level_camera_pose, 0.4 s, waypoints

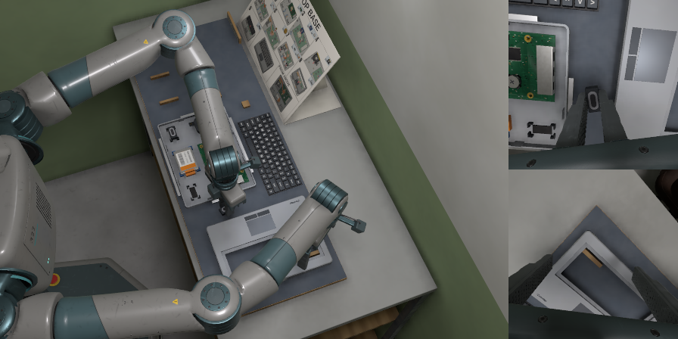R 177 1541 620, 0 100 0, -56 0 -83, 128. L -57 1630 761, 0 100 0, 55 0 -83, 19. Base. Camera 2510, 1 88 48, 100 -1 0
R544885405500600500444500417128 L486907440500600500555500417019 B500500500

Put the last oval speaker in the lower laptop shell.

L481896443499600500577500436000
